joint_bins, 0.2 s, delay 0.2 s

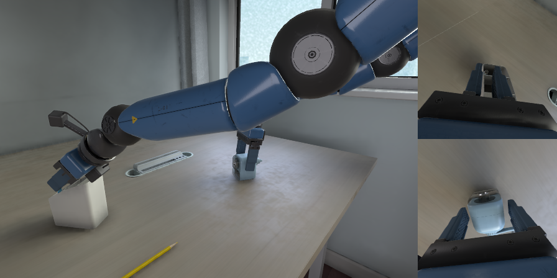R joints -22 41 38 5 -72 141, 625 20 55, 7 12 -99, 86 -51 0, 78. L joints 22 39 38 -14 -24 -157, 752 510 123, 70 39 -60, 53 -84 8, 22. Torso joints 712. Camera 195 600 355, 69 -66 -29, -70 -72 -1

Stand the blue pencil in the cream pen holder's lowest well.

128 121 154 128 109 130 212 128 114 160 136 110 119 61 128
